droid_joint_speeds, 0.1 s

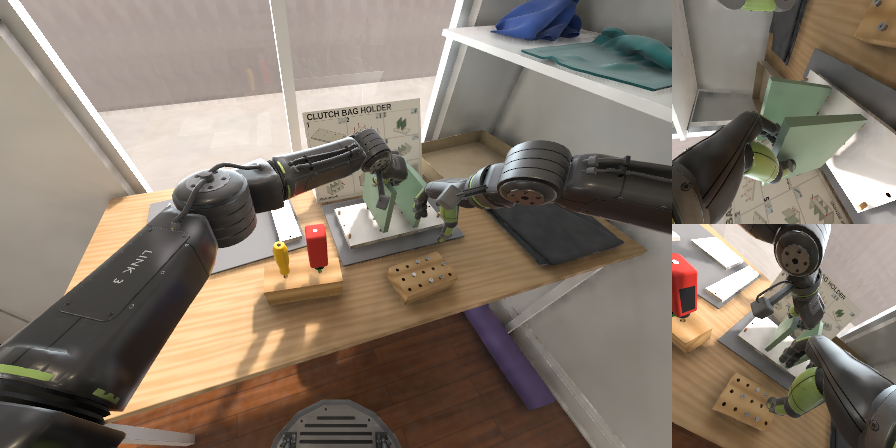R joints 107 63 -105 124 69 -59 49, 457 -201 224, -1 0 -100, 94 34 0, 56, tips 15 11 125, 23 82 125, 6 82 125, -10 40 66, -21 39 59. L joints 85 -6 -91 49 64 -44 -22, 661 -128 174, 54 22 -81, -27 96 7, 11, tips 15 -32 125, 24 -59 125, 7 -58 125, -10 -43 56, -22 -42 51. Torso joints 441. Base. Head 0 47. Camera 104 -3 609, 68 0 -74, 0 -100 0

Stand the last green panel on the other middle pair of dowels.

[0.00, 0.00, 0.00, 0.00, 0.00, 0.00, 0.00, 0.41, 0.000, 0.000, 0.000, 0.000, 0.000, 0.000, 0.000, 0.000, 0.000, 0.000, 0.000, 0.000, 0.000, 0.000, 0.000, -0.02, 0.03, -0.02, 0.07, -0.06, 0.01, 0.08, 1.00, 0.000, 0.000, 0.000, 0.000, 0.000, 0.000, 0.000, 0.000, 0.000, 0.000, 0.000, 0.000, 0.000, 0.000, 0.000, 0.000, 0.000, 0.000, 0.00, 0.00, 0.00]
